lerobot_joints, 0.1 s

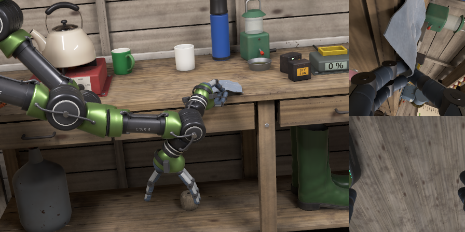R joints -22 57 22 15 -116 24, 625 28 667, 0 0 -100, 100 0 0, 126, tips 0 -75 146, 12 74 147, -12 74 147. L joints 1 32 55 -120 -77 -68, 735 447 843, 39 90 -19, -8 24 97, 0, tips 0 8 147, 12 -5 148, -12 -6 147. Torso joints 430. Camera 959 -1415 1476, -19 92 -35, 98 18 -8
{"right_j1.pos": -22.0, "right_j2.pos": 56.5, "right_j3.pos": 22.1, "right_j4.pos": 15.5, "right_j5.pos": -115.7, "right_j6.pos": 24.2, "right_grip.pos": 100, "right_thumb_x.pos": 0.0, "right_thumb_y.pos": -74.8, "right_thumb_z.pos": 145.6, "right_index_x.pos": 11.5, "right_index_y.pos": 73.6, "right_index_z.pos": 146.7, "right_middle_x.pos": -11.5, "right_middle_y.pos": 73.6, "right_middle_z.pos": 146.7, "left_j1.pos": 0.8, "left_j2.pos": 32.0, "left_j3.pos": 55.2, "left_j4.pos": -120.2, "left_j5.pos": -76.5, "left_j6.pos": -68.2, "left_grip.pos": 0, "left_thumb_x.pos": 0.0, "left_thumb_y.pos": 8.2, "left_thumb_z.pos": 146.6, "left_index_x.pos": 11.5, "left_index_y.pos": -4.5, "left_index_z.pos": 148.1, "left_middle_x.pos": -11.5, "left_middle_y.pos": -6.0, "left_middle_z.pos": 147.1, "t1.pos": 430.0}

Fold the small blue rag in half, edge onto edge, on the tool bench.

{"right_j1.pos": -22.0, "right_j2.pos": 56.4, "right_j3.pos": 22.3, "right_j4.pos": 15.5, "right_j5.pos": -115.8, "right_j6.pos": 24.2, "right_grip.pos": 100, "right_thumb_x.pos": 0.0, "right_thumb_y.pos": -74.8, "right_thumb_z.pos": 145.6, "right_index_x.pos": 11.5, "right_index_y.pos": 73.6, "right_index_z.pos": 146.8, "right_middle_x.pos": -11.5, "right_middle_y.pos": 73.6, "right_middle_z.pos": 146.8, "left_j1.pos": 0.8, "left_j2.pos": 32.9, "left_j3.pos": 62.2, "left_j4.pos": -109.0, "left_j5.pos": -79.0, "left_j6.pos": -69.2, "left_grip.pos": 0, "left_thumb_x.pos": 0.0, "left_thumb_y.pos": 3.2, "left_thumb_z.pos": 145.6, "left_index_x.pos": 11.5, "left_index_y.pos": -0.7, "left_index_z.pos": 146.7, "left_middle_x.pos": -11.5, "left_middle_y.pos": 0.0, "left_middle_z.pos": 147.1, "t1.pos": 430.0}
